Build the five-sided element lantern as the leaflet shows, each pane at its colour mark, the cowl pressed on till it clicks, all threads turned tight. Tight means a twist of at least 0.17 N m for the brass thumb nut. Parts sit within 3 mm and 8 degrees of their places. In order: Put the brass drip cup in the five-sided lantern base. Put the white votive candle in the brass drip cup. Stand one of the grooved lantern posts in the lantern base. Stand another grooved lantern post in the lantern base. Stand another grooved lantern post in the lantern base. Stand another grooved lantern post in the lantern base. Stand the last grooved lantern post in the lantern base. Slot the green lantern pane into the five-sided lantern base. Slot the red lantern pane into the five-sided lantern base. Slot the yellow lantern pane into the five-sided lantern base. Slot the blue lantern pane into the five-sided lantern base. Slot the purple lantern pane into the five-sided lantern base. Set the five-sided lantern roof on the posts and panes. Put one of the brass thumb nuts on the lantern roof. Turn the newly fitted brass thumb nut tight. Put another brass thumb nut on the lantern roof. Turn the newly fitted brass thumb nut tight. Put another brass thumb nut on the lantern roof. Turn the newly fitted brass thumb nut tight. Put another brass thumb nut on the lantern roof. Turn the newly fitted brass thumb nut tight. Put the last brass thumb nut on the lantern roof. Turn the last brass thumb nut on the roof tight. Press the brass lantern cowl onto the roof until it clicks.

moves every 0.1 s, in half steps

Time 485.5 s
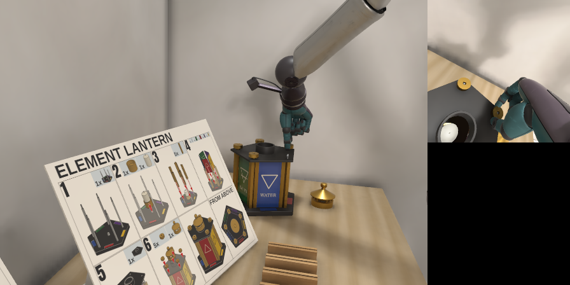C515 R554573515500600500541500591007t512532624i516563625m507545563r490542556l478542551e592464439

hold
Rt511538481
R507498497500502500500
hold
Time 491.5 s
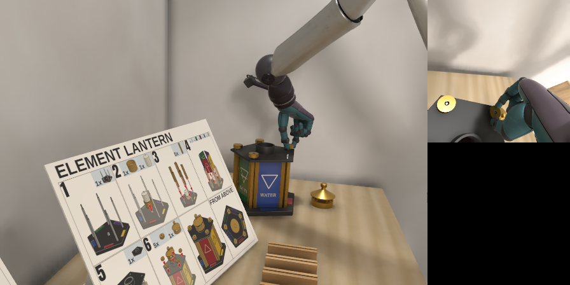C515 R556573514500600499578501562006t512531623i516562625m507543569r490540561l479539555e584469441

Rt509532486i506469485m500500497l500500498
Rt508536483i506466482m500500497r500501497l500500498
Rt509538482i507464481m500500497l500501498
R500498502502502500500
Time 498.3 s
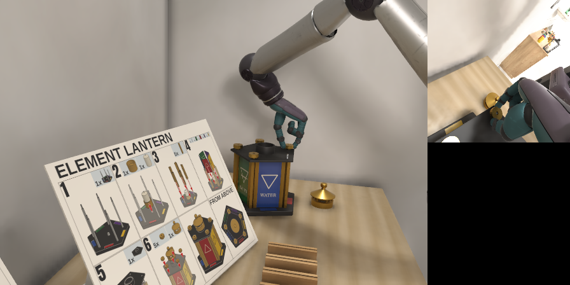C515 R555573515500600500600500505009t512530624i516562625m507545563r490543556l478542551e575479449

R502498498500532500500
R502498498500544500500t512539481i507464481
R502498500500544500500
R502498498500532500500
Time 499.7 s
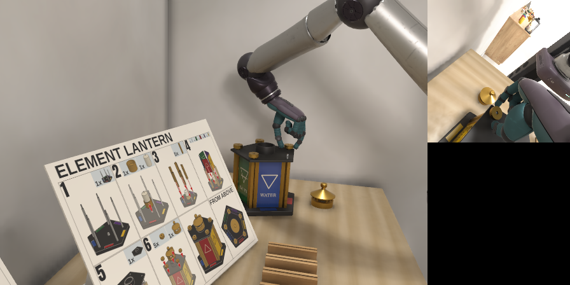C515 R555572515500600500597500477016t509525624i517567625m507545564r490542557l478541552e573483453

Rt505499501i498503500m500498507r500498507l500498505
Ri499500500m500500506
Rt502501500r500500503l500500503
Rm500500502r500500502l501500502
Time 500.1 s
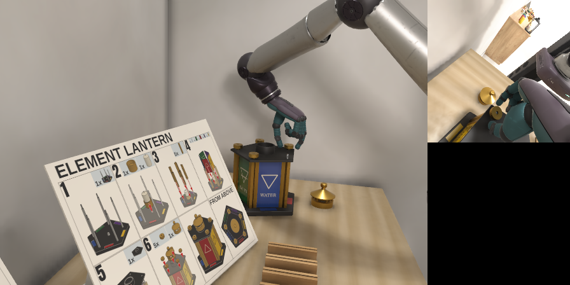C515 R555572515500600500597500477018t514524624i515570625m507544573r490540563l478539557e573483453

Rm500500502r500500502
Rl501500501
Rr500500501l500500501
hold
R502486500500496500500
R502462500500488500500
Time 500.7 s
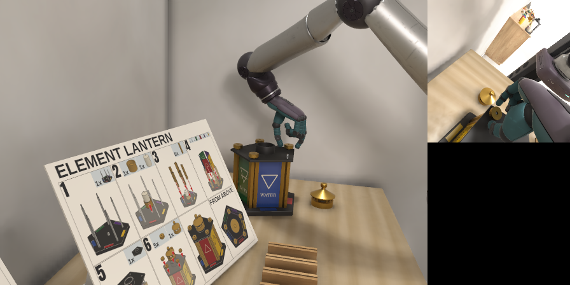C515 R555571515501600500598499479018t515524624i515570625m507543574r490540566l478539559e573483453

R502446500500466502500l501500501e526464478
R502446498500436502500e537448461
R502456498500412500500e544440450
R502460498500398500500
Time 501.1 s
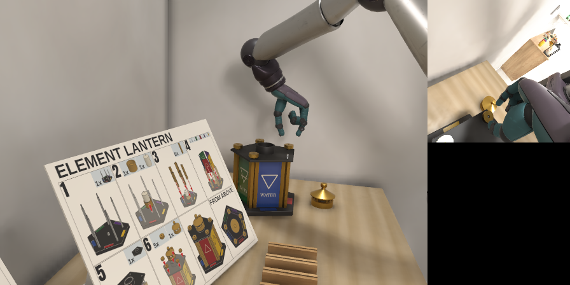C515 R555563515500600500599500517018t515524624i515570625m507543574r490540566l479539560e579475447

R500464498500396500500
R496466499500394500500
R488472500502394500500
R477478502502394500500
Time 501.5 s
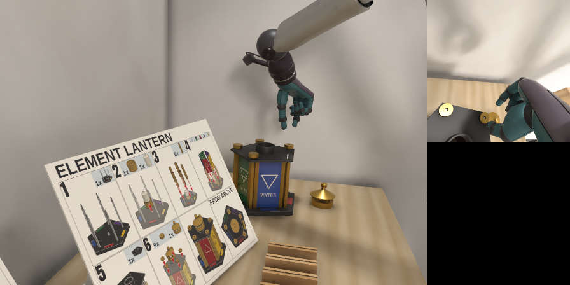C515 R554557515500600499569501572018t515524624i515570625m507543574r490540566l479539560e590465439

R465484505502396500500
R452492507502396500500
R440500509500396500500
R430506509500396502500
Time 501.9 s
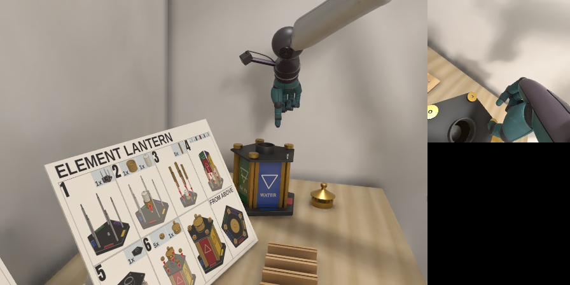C515 R545556516501600499513501599018t515524624i515570625m507543574r490540566l479539560e599460437

R421510512500396502500
R415512513502396502500
R409514514502396502500e521514584
R404516515499396504500
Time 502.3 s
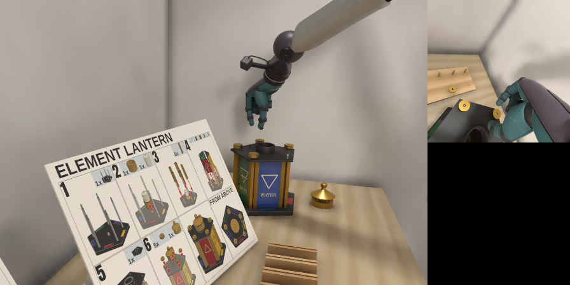C515 R529559518502600500452501588018t515524624i515570625m507543574r490540566l479539560e602460445

R398518518499396504500
R394520520499396504500
R394528518499396504500
R404540517497396504500
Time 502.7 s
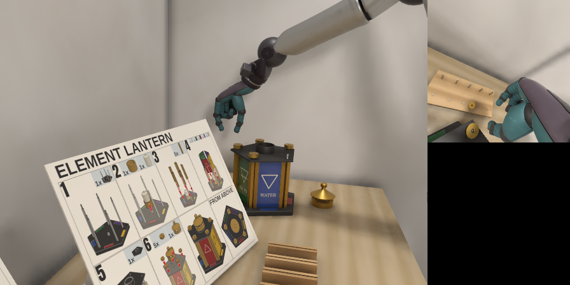C515 R511564520503600501409502542018t515524624i515570625m507543574r490540566l479539560e606470471

R423560516497396506500
R443584513495396505500
R464604510495398505500
R481622507497400504500
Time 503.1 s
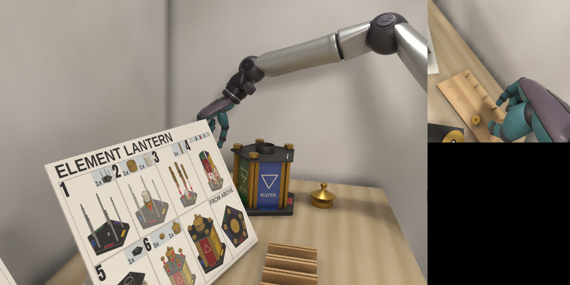C515 R500578522501600500402501481018t515524624i515570625m507543574r490540566l479539560e605497496

R493622503497410504500
R498606498498424502500
R501576496498446502500
R503540496
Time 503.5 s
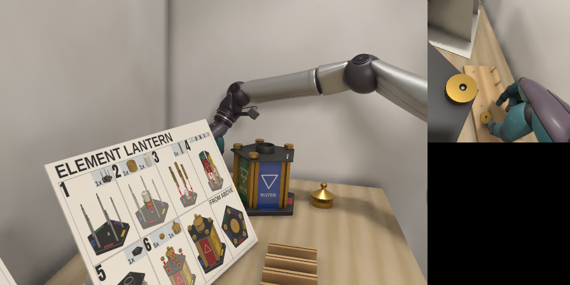C515 R500596522500600499418500442018t515524624i515570625m507543574r490540566l479539560e597522502

hold
R502502498
hold
hold
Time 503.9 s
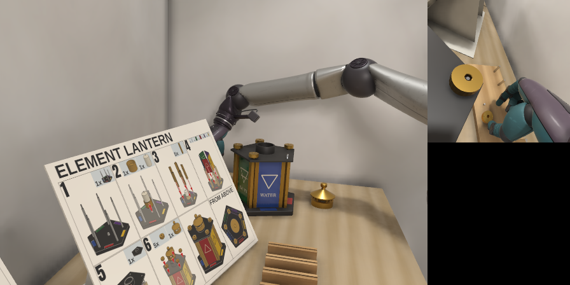C515 R500597522500600499420500440018t515524624i515570625m507543574r490540566l479539560e596524502

R502498498
hold
R502508498
R500526500
R500542500
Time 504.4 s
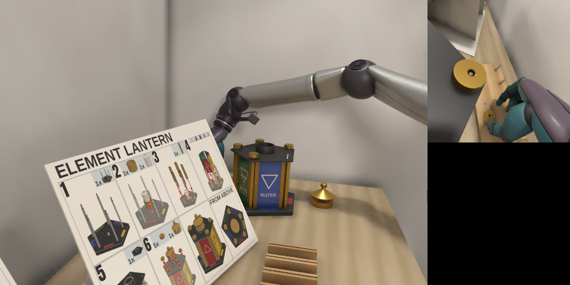C515 R500600523500600499420500441018t515524624i515570625m507543574r490540566l479539560e595525502

R500548500
R500540500
R500522498502500500500
hold
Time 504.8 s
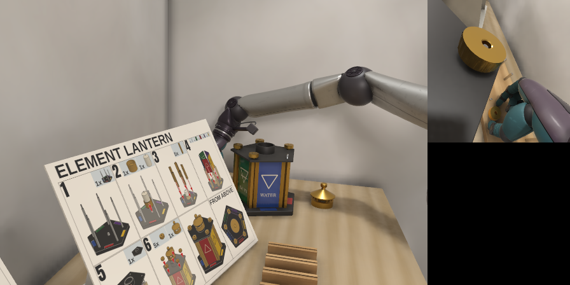C515 R499606523500600499420500441018t515524624i515570625m507543574r490540566l479539560e594530502

hold
R502498498t500505500i500495500
hold
Ri500495500
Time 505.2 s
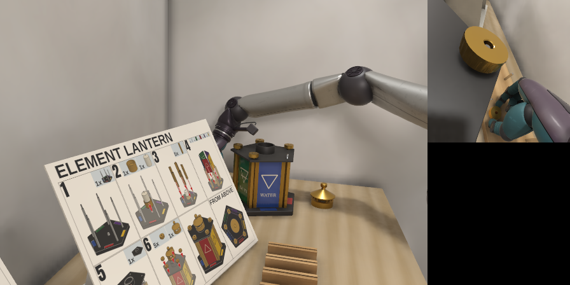C515 R500606523500600500420500440012t515527624i515566625m507543574r490540566l479539560e594530502

R502498498t500504500i500495500
Rt501506498i501493498
Rt502521493i503479492m500500497r500500498l500500498
Rt504534485i506467484r500500497
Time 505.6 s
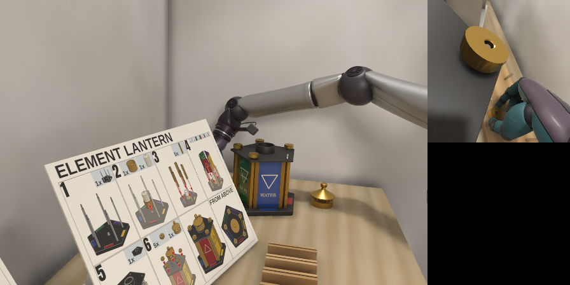C515 R500606523500600500420500440009t515530624i515563625m507544573r490540565l479539559e594530502

Rt504538482i507465481m500500497l501500497
Rt504538482i507464481m500500497r500500497
Rm500500497r500500497l501500498
Rt505537482m500500497l500500498
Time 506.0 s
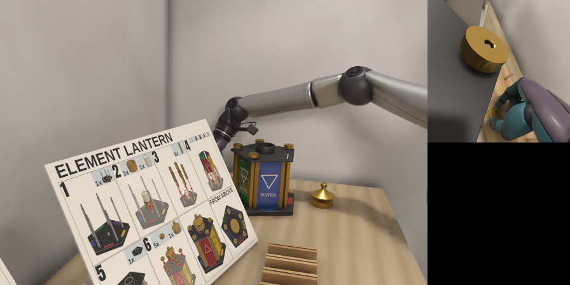C515 R500606523500600500420500440008t514531624i516563625m507544569r490540561l479539556e594530502

Rt505535484i506466483m500500497r500500497l500500498
Rt505532486i505468485m500500497l500500498
Rt505530487i505470486m500500497r500501497l500501498
R502494498t505528489i505472488m500500497l500501498
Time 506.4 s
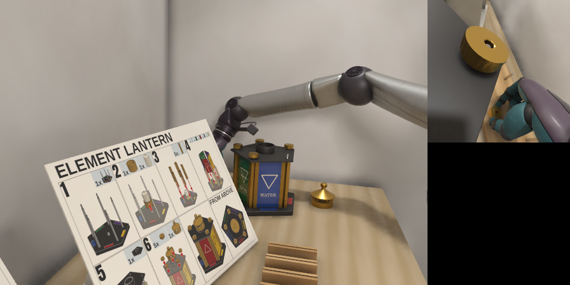C515 R500606523500600500420500440008t515530624i516563625m507544565r490540558l478540553e594530502

R502470498500506500500t504527489i504473488r500501498l500501498
R502438498500518500500t503527490i505474489m500501498r500501499e525458506
R500398500500544500500t502526490i505475490r500501499l500501499e544412503
R500370498500568500500i504474489r500501499
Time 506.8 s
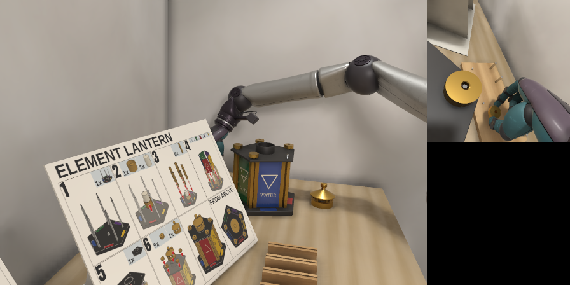C515 R500595523501600500411500454008t515531624i522563625m507545563r490542557l478541551e598523503

R505356495500586500500t502527489i501473488r500501499
R511356492500594500500t507533485i499466482r500501499
R523370483500598500500t509535484i502464481
R536388475500598500500t510535484
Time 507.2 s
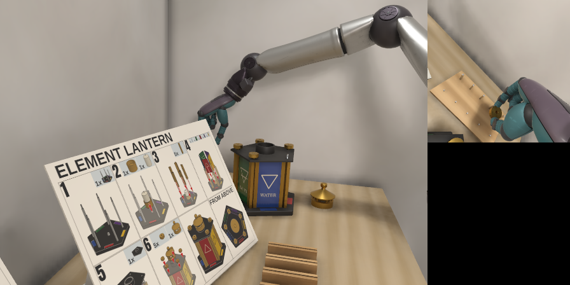C515 R501573522501600500400501501008t512531623i517563625m507545563r490543556l478542551e606493494

R556412464500598500500t510534484i505466483
R574434457502598500500t506532486i505469486
R591458448502598500500t502530488i505472488
R605478440502596500500t499527489i505474489
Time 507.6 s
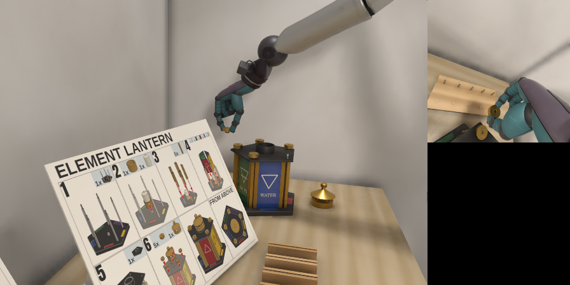C515 R512562515501600499417501556008t520531624i516563625m507545563r490543556l478542551e605467465

R618494432500594500500t498525490i504475489
R625504429500594500500t498523492i505476491e502456348
R627510427500592500500t498522492i504477491e513470379
R624514431502590498500i502476490e522478410
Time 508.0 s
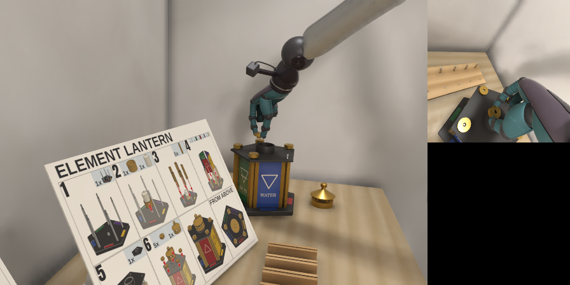C515 R536562501499600499466501594008t516531624i517564625m507545563r490543556l478542551e605457437

R607514440503578496500t503526490i501473488e522486439
R587512451501562496500i505474489
R556508468501540496500
Rt501525490
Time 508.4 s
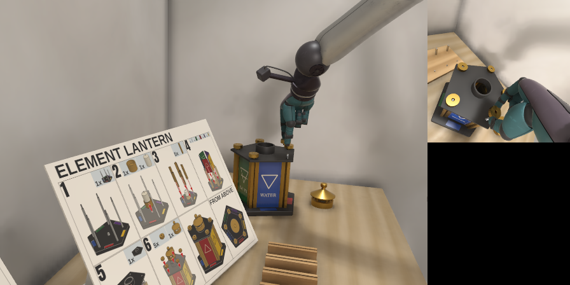C515 R549564494499600500500500600008t517531624i516563625m507545563r490543556l478542551e610455429

hold
hold
R502500500
hold
hold
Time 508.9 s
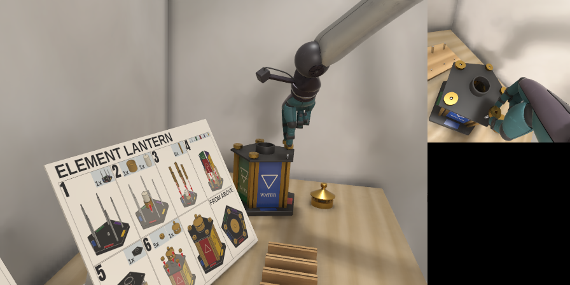C515 R550564493500600500501500600008t516531624i516563625m507545563r490543556l478542551e609455429

hold
R502500500
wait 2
R502502500
R502506500
R504510501
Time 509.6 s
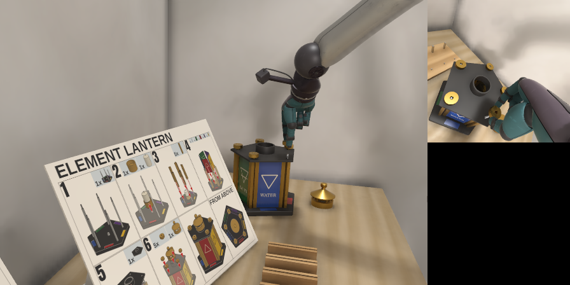C515 R550565493500600500501500600008t516531624i516563625m507545563r490543556l478542551e609455429

R504510501
R504512501
R504512499
R504512499
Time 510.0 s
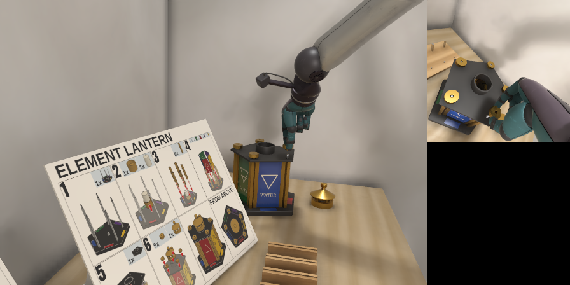C515 R550567493500600500501500600008t516531624i516563625m507545563r490543556l478542551e607456429

R504512499
R504512501
R502512500
R502512500
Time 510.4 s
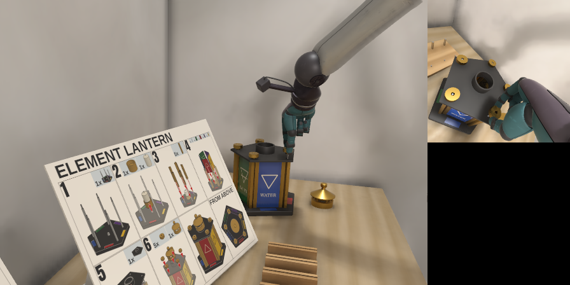C515 R550569493500600500501500600008t516531624i516563625m507545563r490543556l478542551e606456429

R502512500
R502512500
R502512500
R502510500
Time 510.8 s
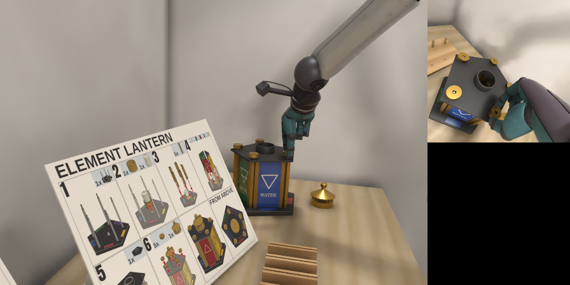C515 R550572493500600500501500600009t515530624i516563625m507545563r490543556l478542551e604457429

Rt503526490i504473489
R502498500t504528489i504473488
Rt504529489
hold
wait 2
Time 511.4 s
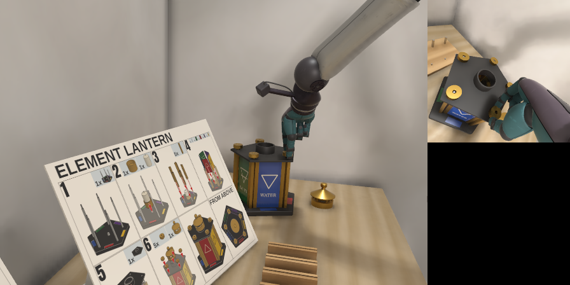C515 R550572493500600500501500600009t516530624i516563625m507545563r490543556l478542551e604457429

hold
Rt501509498i501491498
Rt500500499i500500499m500500502r500500501l500500501
Rt500496500i500505500r500499502l500499502
Rt497497500i504503500m500500503r500499503
Rt491500500i509500500l501499502
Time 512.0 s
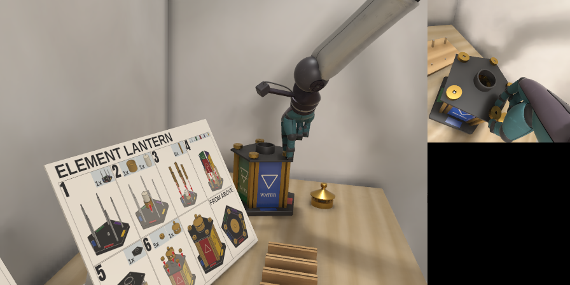C515 R550572493500600500501500600014t514526624i519567625m507545565r490542558l478541553e603457429

Rt487504500i513496500m500500502r500500502
Rt487507500i511494500m500500502l500500502
Rt494507500i505493500r500500501
Rt502509500i499492499r500500501l500500501
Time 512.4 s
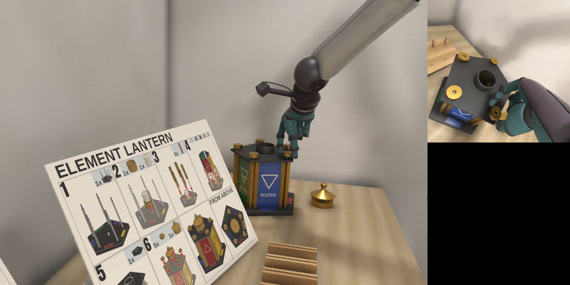C515 R550572493500600500501500600005t500532624i531561625m507545567r490542560l478540555e603457429

Rt507510499i494490498m500500501
Rt508510498i494490497r500500501
Rt509506499i495493497
Ri495493497m500500501l501500501
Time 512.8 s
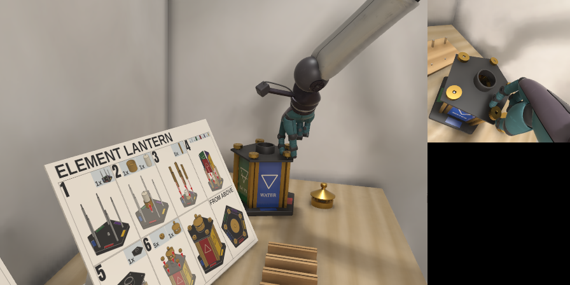C515 R550572493500600500501500600002t503534624i528559625m507545568r490542561l478540555e603457429

Rt510506499i494493497
Rt511507498i494493497
Rt512507498i494493497
Rt511508497i494492496
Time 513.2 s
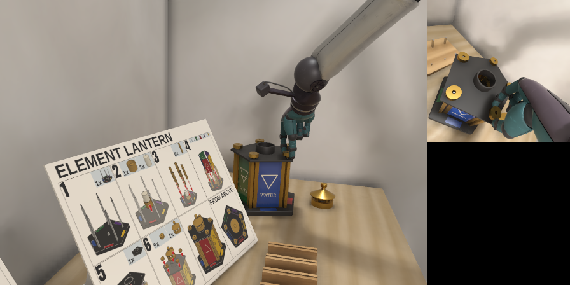C515 R550572493500600500501500600008t509530625i521563626m507545569r490542561l479540556e603457429

Rt511510497i495491497
Rt509511497i497490497r500500501
Ri499490497
Rt503499499i499501499
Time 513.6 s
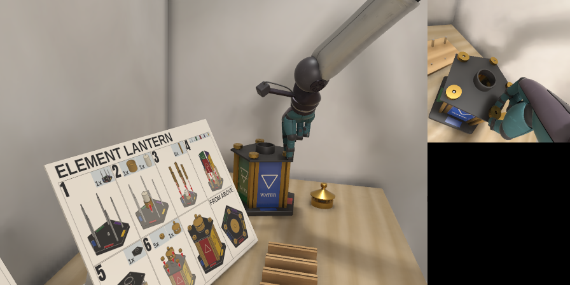C515 R550572493500600500501500600010t516529625i516564625m507545569r490542562l479540556e603457429

Rt502496499i499504499
Rt499497500i500504500
Rt494499500i506502500
R504500501t487503500i512497500
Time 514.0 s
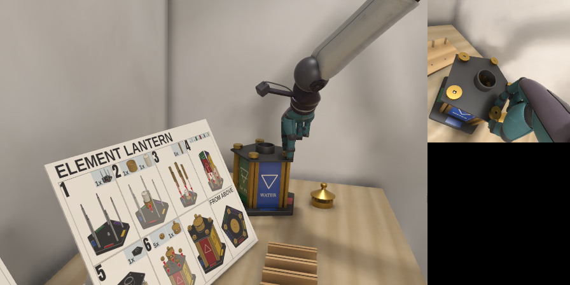C515 R550572493500600500501500600015t513526624i520567625m507545569r490542562l479540556e603457429

Rt486506500i514493500
Rt490508500i509492500
Rt498508499i502492499
Rt505510499i496491498
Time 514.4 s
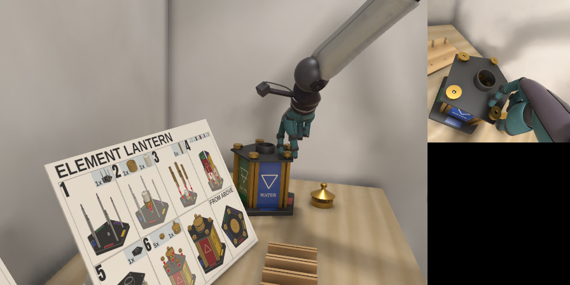C515 R550572493500600500501500600002t501535624i531558625m507545569r490542562l479540556e603457429

Rt508510499i494490498
Rt509506500i495492498
Ri495493497
Rt510506499i494493497
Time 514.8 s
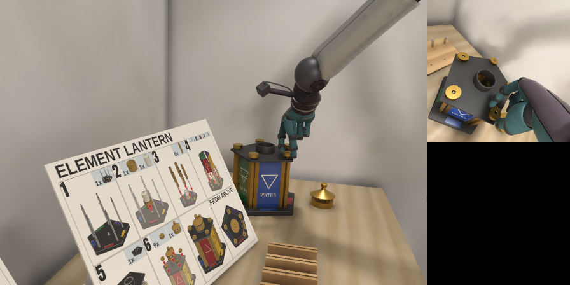C515 R550572493500600500501500600002t503535624i528559625m507545569r490542562l479540556e603457429

Rt510506498i493493497
Rt511506498i493493497
Rt512507497i494492496
Rt512509497i495491496
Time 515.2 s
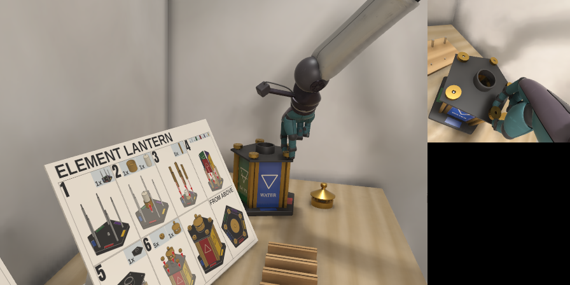C515 R550572493500600500501500600008t509531624i521562625m507545569r490542562l479540556e603457429

Rt510510497i495490497
Rt508511497
Rt503500500i498500500
Rt502497500i500503500
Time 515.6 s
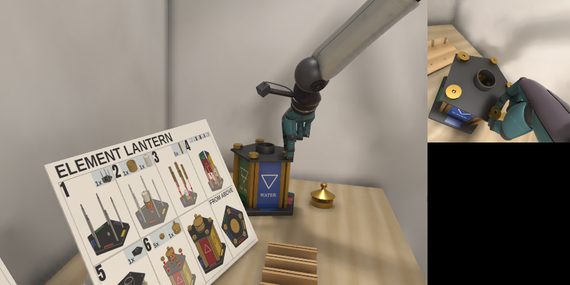C515 R550572493500600500501500600010t516529624i515564625m507545569r490542562l479540556e603457429

Rt501497499i500504499
Rt496498499i504503499
Rt489501500i510500500
Rt485505500i514495500
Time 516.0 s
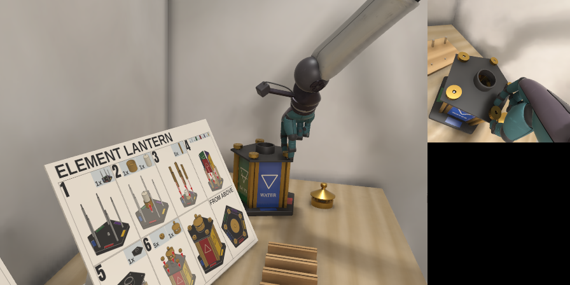C515 R550572493500600500501500600014t509527624i523567625m507545569r490542562l479540556e603457429

Rt487507500i512493500
Rt495508500i505492500
Rt503509500i498491499
Rt508510499i494490498
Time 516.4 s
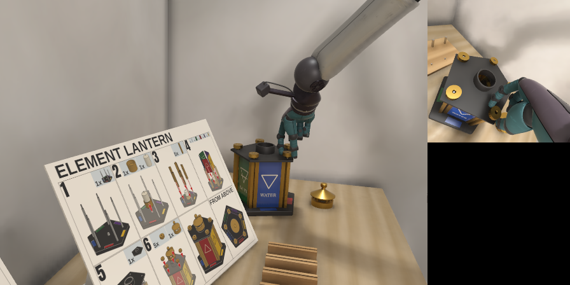C515 R550572493500600500501500600001t502535624i530558625m507545569r490542562l479540556e603457429

Rt509507500i494492498
Rt509506499
Rt509506499i495493497
Rt509506498i494493497
